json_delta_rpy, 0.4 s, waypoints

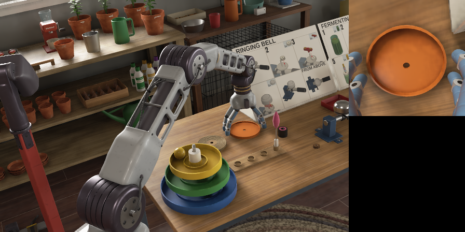R 1012 81 19, 0 0 -100, 77 -64 0, 125, tips 18 -70 147, 18 71 147, -18 71 147, -18 -71 147. Base. Camera -135 -679 835, 63 62 -48, 65 -75 -12

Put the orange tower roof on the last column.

{"arm": {"position": {"x": 0.0, "y": 0.0, "z": -4.3}, "rotation": {"roll": 0.0, "pitch": -0.1, "yaw": 0.0}, "grip": 0.87, "thumb": {"thumb_x": 0.0, "thumb_y": 7.0, "thumb_z": -0.3}, "index": {"index_x": 0.0, "index_y": -10.1, "index_z": -0.6}, "middle": {"middle_x": 0.0, "middle_y": -9.1, "middle_z": -0.5}, "ring": {"ring_x": 0.0, "ring_y": 10.5, "ring_z": -0.6}}}
